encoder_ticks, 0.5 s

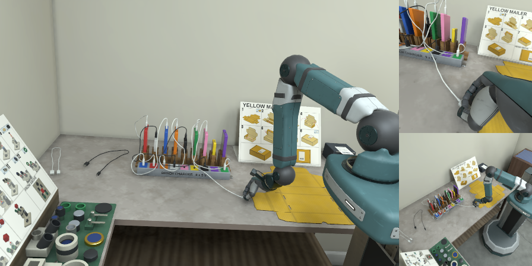R joints 65 69 124 -56 47, 275 -382 1, 51 -4 -86, -19 -98 -7, 0, tips 18 39 105, 20 50 106, 7 43 68. Torso joints 767. Base. Camera 585 742 707, -9 -93 -37, -99 6 10
2790,2835,3459,1405,2585,0,18,39,105,20,50,106,7,43,68,767,0,0,2048

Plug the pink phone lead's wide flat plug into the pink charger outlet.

2787,2872,3455,1314,2528,0,18,43,104,20,48,105,7,43,64,767,0,0,2048
